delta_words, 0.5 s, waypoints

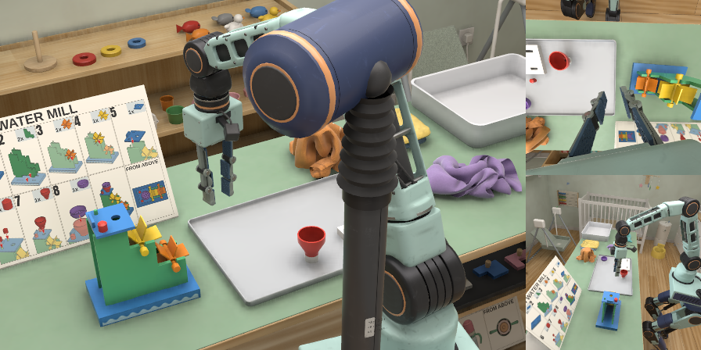R -116 871 1317, -1 100 1, -74 0 -67, 33. Base. Camera 1070, -2 54 84, 100 3 0

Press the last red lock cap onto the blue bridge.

R right 157 down 64 away 89 cw 8 B500500500
